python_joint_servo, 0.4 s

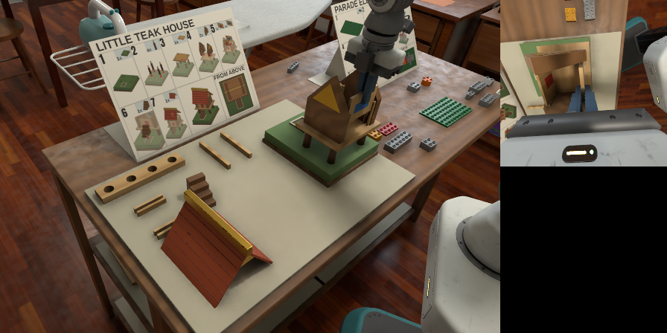R joints 29 4 123 0 53 -94, 394 -184 212, 0 1 -100, -91 42 0, 5. Torso joints 464. Base. Camera 346 620 651, 27 -71 -66, -92 -40 5
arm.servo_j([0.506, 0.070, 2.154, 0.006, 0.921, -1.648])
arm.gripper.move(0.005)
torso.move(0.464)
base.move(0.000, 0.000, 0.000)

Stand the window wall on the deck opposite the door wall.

arm.servo_j([0.506, 0.122, 2.201, 0.006, 0.821, -1.648])
arm.gripper.move(0.000)
